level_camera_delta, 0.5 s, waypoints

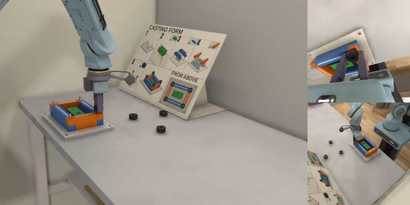R -152 320 898, 0 100 0, 41 0 -91, 26. Camera 390, 1 31 95, 100 -4 0

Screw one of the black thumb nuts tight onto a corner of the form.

R493500499500561500474
